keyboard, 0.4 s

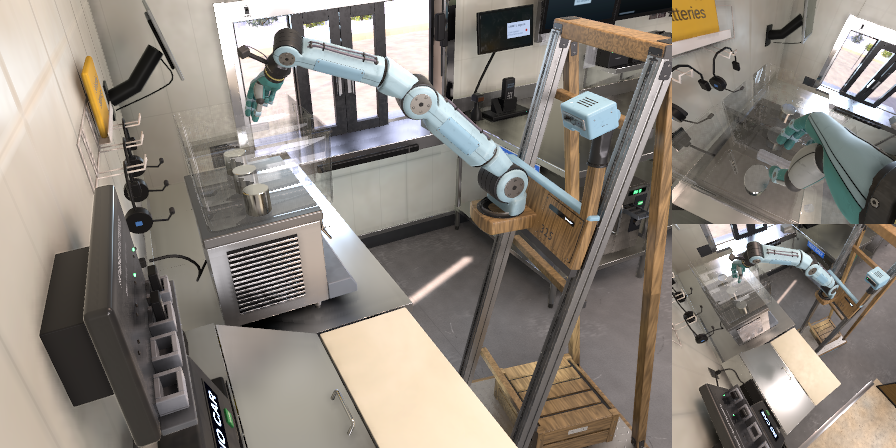R -271 444 1428, -35 93 -14, -37 0 93, 35, tips 15 22 124, 23 71 125, 6 71 125, -10 40 66, -21 39 59. Camera 1121, -4 50 87, 100 8 0

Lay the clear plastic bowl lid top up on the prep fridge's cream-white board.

> a1 f22 e1 x12 thumb 0 3 0 index 0 -3 0 middle 0 -5 0
